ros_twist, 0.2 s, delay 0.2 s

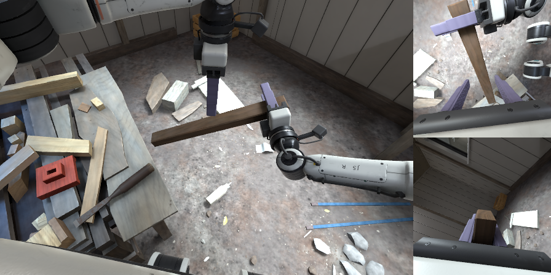R 660 -83 643, 97 23 0, 7 -27 -96, 30. L 547 68 685, -1 2 -100, -99 -10 1, 75. Base. Head 10 52. Camera 144 13 1043, 61 11 -79, 17 -99 0

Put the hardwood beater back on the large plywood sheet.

right_twist: {linear: {x: 0.000, y: 0.000, z: 0.000}, angular: {x: 0.00, y: 0.00, z: 0.00}}
right_gripper: {position: 0.001}
left_twist: {linear: {x: 0.003, y: -0.015, z: -0.003}, angular: {x: 0.00, y: 0.02, z: 0.11}}
left_gripper: {position: 0.075}
cmd_vel: {linear: {x: 0.000, y: 0.000}, angular: {z: 0.00}}
head: {pan: 0.00, tilt: 0.00}
